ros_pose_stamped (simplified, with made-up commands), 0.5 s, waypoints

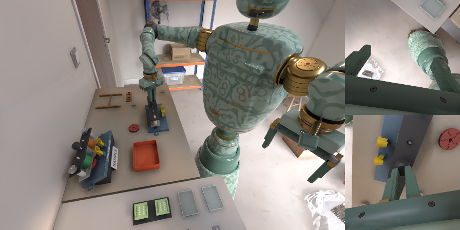R 381 -241 1037, 0 0 -100, 99 15 0, 11. L 301 379 1176, 0 0 -100, 0 -100 0, 110. Base. Camera 695 433 1528, -43 -65 -63, -84 54 2
right_pose: {position: {x: 0.3814, y: -0.2410, z: 1.0366}, orientation: {x: -0.650, y: -0.760, z: 0.003, w: 0.000}}
right_gripper: {position: 0.0113}
left_pose: {position: {x: 0.3013, y: 0.3795, z: 1.1764}, orientation: {x: 1.000, y: 0.001, z: 0.000, w: 0.000}}
left_gripper: {position: 0.1100}
base: {forward: 0.0000, left: 0.0000, turn_left: 0.000}

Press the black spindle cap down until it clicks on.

right_pose: {position: {x: 0.3808, y: -0.2405, z: 1.0275}, orientation: {x: -0.650, y: -0.760, z: 0.004, w: -0.001}}
right_gripper: {position: 0.0070}
left_pose: {position: {x: 0.3014, y: 0.3797, z: 1.1762}, orientation: {x: 1.000, y: 0.001, z: 0.000, w: 0.000}}
